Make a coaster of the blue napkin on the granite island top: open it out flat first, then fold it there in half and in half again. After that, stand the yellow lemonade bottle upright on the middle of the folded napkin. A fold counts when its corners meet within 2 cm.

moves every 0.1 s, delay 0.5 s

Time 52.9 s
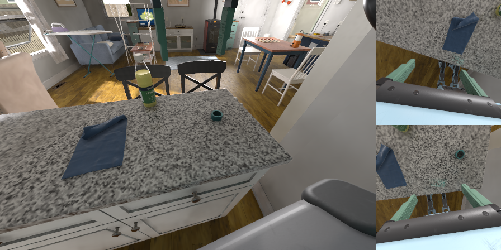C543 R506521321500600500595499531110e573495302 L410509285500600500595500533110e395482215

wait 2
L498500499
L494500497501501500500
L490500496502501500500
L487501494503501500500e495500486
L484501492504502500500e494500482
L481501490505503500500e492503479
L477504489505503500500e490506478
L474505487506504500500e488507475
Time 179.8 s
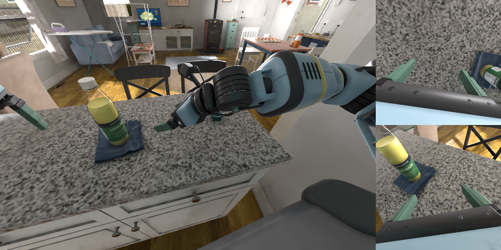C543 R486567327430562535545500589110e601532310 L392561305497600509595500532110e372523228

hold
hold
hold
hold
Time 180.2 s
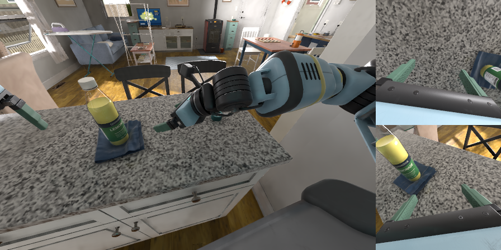C543 R486567327430562535545500589110e601532310 L392561305497600509595500532110e372523228

hold
hold
hold
hold
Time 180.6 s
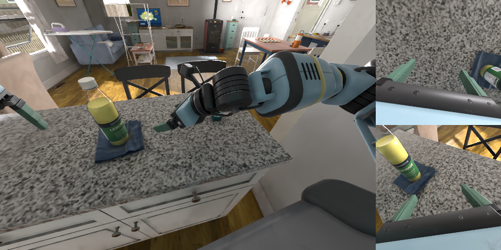C543 R486567327430562535545500589110e601532310 L392561305497600509595500532110e372523228

done
